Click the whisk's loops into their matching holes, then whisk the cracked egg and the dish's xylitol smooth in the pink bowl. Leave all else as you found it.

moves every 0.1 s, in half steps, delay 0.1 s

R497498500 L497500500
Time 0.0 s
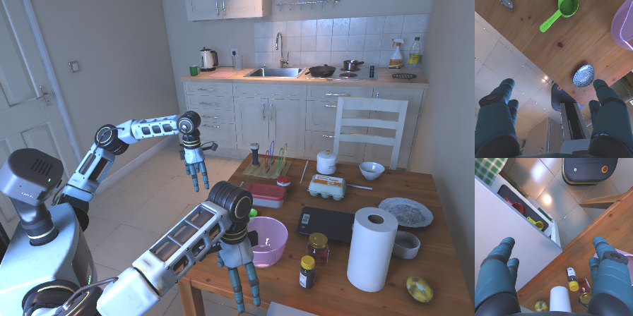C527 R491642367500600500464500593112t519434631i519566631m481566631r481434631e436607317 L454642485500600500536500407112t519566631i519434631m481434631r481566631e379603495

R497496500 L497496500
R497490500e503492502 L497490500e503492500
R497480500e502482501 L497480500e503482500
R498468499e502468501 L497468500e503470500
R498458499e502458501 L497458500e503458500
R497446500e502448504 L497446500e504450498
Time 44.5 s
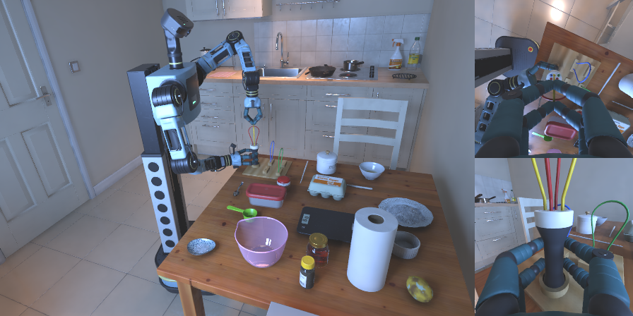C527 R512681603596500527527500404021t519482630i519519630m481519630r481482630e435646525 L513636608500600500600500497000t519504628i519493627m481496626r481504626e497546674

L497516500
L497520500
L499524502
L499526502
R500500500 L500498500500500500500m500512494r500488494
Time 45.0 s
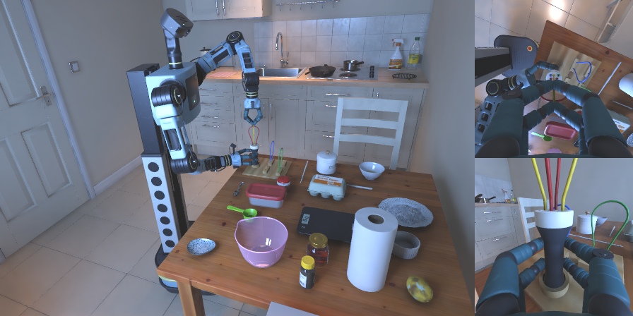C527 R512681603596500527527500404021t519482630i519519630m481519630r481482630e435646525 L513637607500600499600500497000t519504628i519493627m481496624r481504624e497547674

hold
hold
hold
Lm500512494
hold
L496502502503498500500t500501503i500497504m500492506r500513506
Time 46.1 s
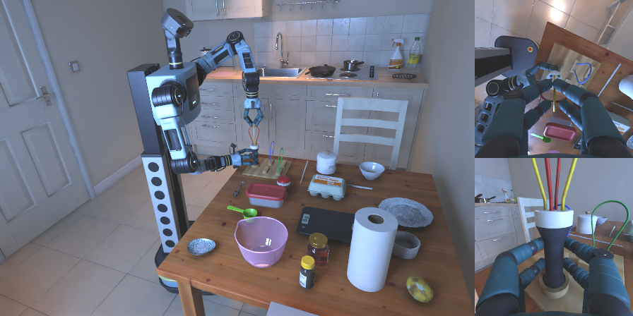C527 R512681603596500527527500404021t519482630i519519630m481519630r481481630e435646525 L512637608500600501600500498000t519506631i519491631m481486631r481517631e497546673

Li500501500m500500499
Lt500496498i500505497m500506498r500495498
Lt500498500i500504500m500504501r500496501
Lt500499500i500504500m500503501
Lm500503501r500497501
Lm500505500r500495500
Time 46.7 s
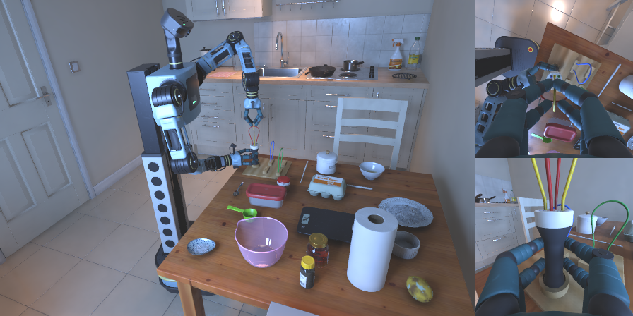C527 R512681603596500527527500404021t519482630i519519630m481519630r481481630e435646525 L512636608500600501600500498000t519506632i519492632m481490631r481514631e497546673

Lr500494500
Lm500506500r500494500
L497500500r500494500
L497498500m500502499r500495499
L497496500t500495498i500508497m500506497r500494497
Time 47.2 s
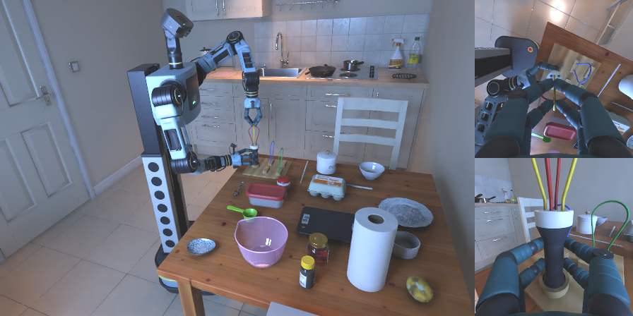C527 R512681603596500527527500404021t519482630i519519630m481519630r481481630e435646525 L512636608500600501600500498000t519506632i519493632m481493632r481510632e497546674

L500494500r500494497
L500492500
Li500507497
hold
Lm500504498
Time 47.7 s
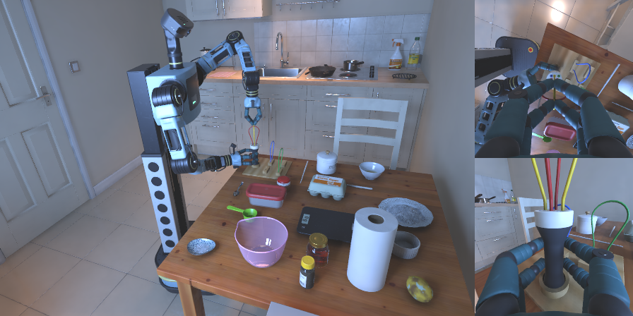C527 R512681603596500527527500404021t519482630i519519630m481519630r481481630e435646525 L512635608500600501600500498000t519506632i519494632m481496630r481506630e497546674

Lt500496498
Lm500501499r500499499
Li500506497m500500499r500499499
L497496500t500497498i500505497m500499499r500501499
L498488499t500504499i500498498m500492500r500507500
L506478499500504500500t500513500i500488500m500483502r500515502
L523470500500512500500t500516500i500484500m500481502r500517502
Rt500528487i501455464m501456465r501542472 L549468503500522503500i500487500m500486501r500512501
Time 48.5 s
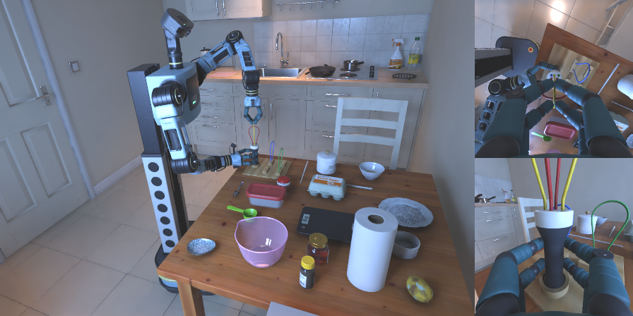C527 R512681603596500527527500404021t519482630i519519630m481519630r481481630e435646525 L513633608500600501600500497009t519513631i519488631m481486630r481515631e496545674

L583476505501534506500t500506500m500494500r500506500
L607488507501544508500t500501500
L617506507500548510500r500499500
L607530507499544507500m500501500r500499500
Ri501456465m501456466r501543471 L577564506499534504500
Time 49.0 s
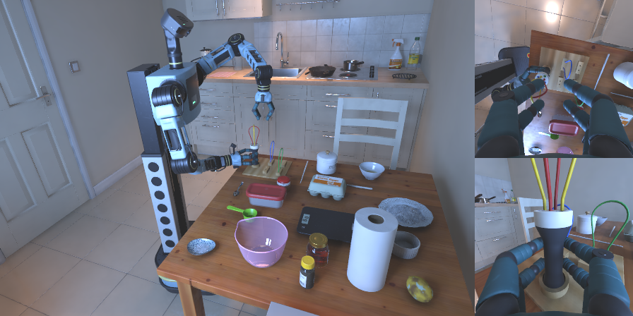C527 R512681603596500527527500404021t519481630i519518630m481518630r481481630e435646525 L530630609495600502596506473028t519522631i519478631m481477631r481523631e501552672

L547596505500522503500i500501500r500499500e529554467
L522620502500512500500
L507622501m500501500
L500604500r500499500
L496576502
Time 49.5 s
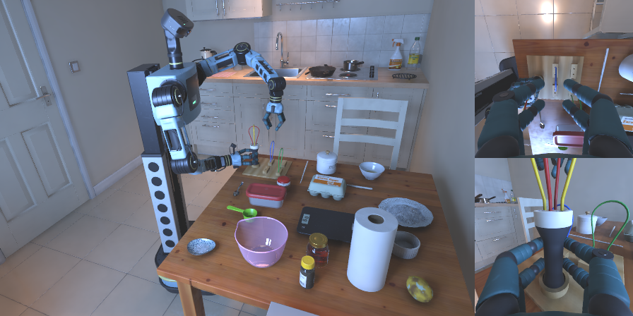C527 R512681603596500527527500404021t519481630i519518630m481518630r481481630e435646525 L539651609492600502592508461027t519522631i519479631m481478631r481522631e506563666

L496544502
hold
hold
hold
hold
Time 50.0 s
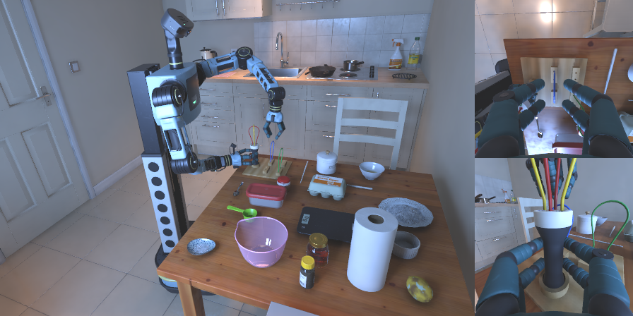C527 R512681603596500527527500404021t519481630i519518630m481518630r481481630e435646525 L539656610493600502592507461027t519522631i519479631m481479631r481521631e506566666

L498504499t500497500i500503500m500503500r500496500
L498510499t500495500i500504500m500504500r500495500
L497520500t500495500i500504500m500504500r500495500
L497526500t500495500i500504500m500504500r500495500
L496528502t500495500i500504500m500504500r500495500
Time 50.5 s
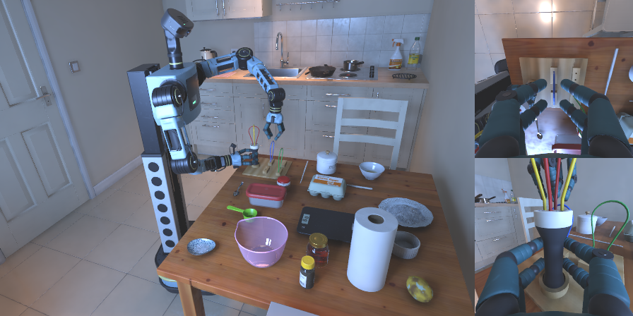C527 R512681603596500527527500404021t519481630i519518630m481518630r481481630e435646525 L538659610493600502592507461017t519516631i519483631m481483631r481516631e507567665

L497524500500500497500t500495500i500504500m500504500r500495500
L497518500t500495500i500504500m500504500r500495500e501520508
Lt500495500i500504500m500504500r500495500e501518508
Lt500495500i500504500m500504500r500495500
Lt500495500i500504500m500504500r500495500
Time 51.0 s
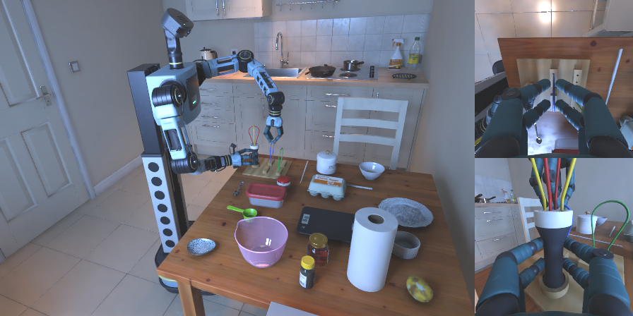C527 R512681603596500527527500404021t519481630i519518630m481518630r481481630e435646525 L538662610494600502592506461002t519508631i519489631m481489631r481508631e507570666

Lt500496500i500504500m500504500r500495500
Li500504500m500499500r500499500
L500496500t500499500i500501500m500501500r500498499
L500492500t500497498i500505498m500506498r500494497
L500480500t500495497i500507496m500510496r500491496
Rt500529485i501456466m501457467r501543470 L500466500t500495497r500491496
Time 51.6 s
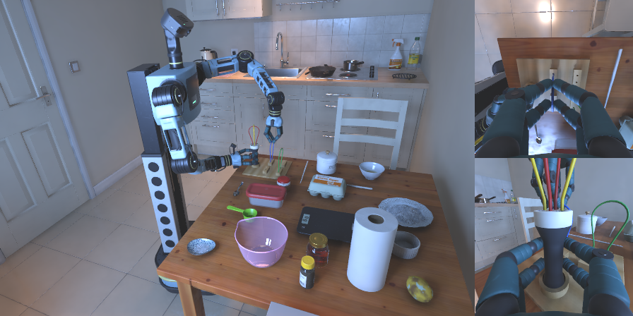C527 R512681603596500527527500404021t519481630i519518630m481518630r481481630e435646525 L538662610494600502592506461000t519505631i519492631m481490631r481506631e507570666

L498438499t500498499i500503498m500505498r500495498
L498408499i500503499
L498376499
L497354500500498500500
L496340499500496500500
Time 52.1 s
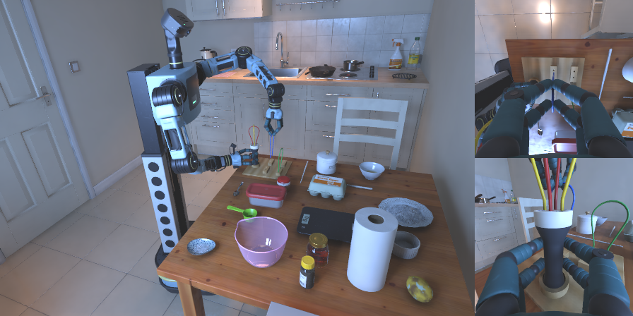C527 R512681603596500527527500404021t519481630i519518630m481518630r481481630e435646525 L539647610495600502592506461000t519505630i519492631m481490631r481506631e504561670

L491338498502488501500
L477350497502468501500
L460368496501446498500
L441390494502420497500e459432519
L428406494501400496500e455430518
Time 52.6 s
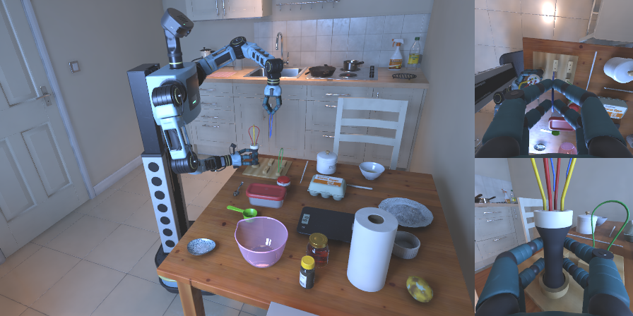C527 R512681603596500527527500404021t519481630i519518630m481518630r481481630e435646525 L535618609496600501598504478000t519505630i519492631m481490631r481506631e498549674

L419416492501386496500
L415424491501386496500
L409438492502400497500
L407454492502420497500
L415472491501448498500
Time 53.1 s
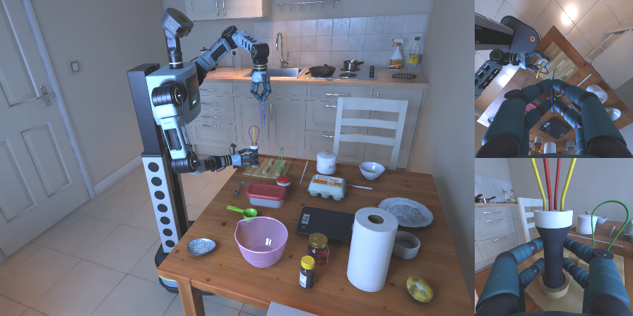C527 R512681603596500527527500404021t519481630i519518630m481518630r481481630e435646525 L518602608500600500586500550000t519505630i519492631m481490631r481506631e489537677

L431486493500470500500
L455494495
hold
hold
hold
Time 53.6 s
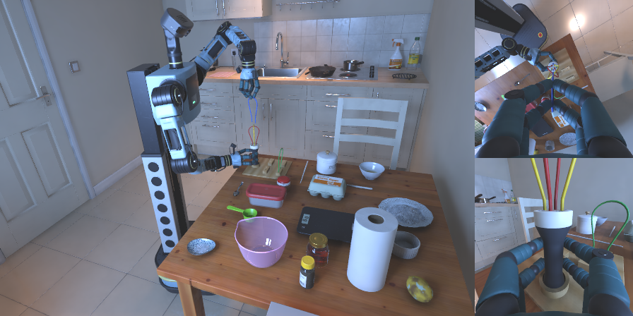C527 R512681603596500527527500404021t519481630i519518630m481518630r481481630e435646525 L510601607501600500579500561000t519505630i519492631m481490631r481506631e485534679

hold
hold
L500504500500502500500
L502512501
L502530501502504501500
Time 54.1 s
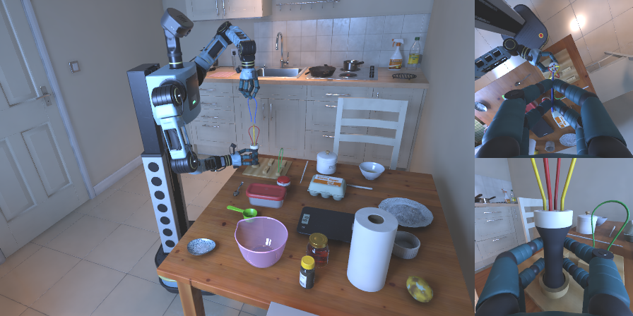C527 R512681603596500527527500404021t519481630i519518630m481518630r481481630e435646525 L510601607500600500579500561000t519505630i519492631m481490631r481506631e486534679

L502550504
L500572503
L499588502500502500500e520520491
L497598500e524522486
L497598500e525522484
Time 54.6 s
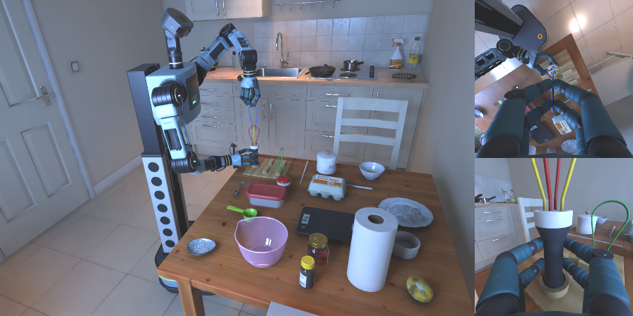C527 R512681603596500527527500404021t519481630i519518630m481518630r481481630e435646525 L510617607499600501580500559000t519505630i519492631m481490631r481506631e489537677

L497588500e525522484
L497574500
L497554500
L497536500
Ri501456467m501457468r501544470
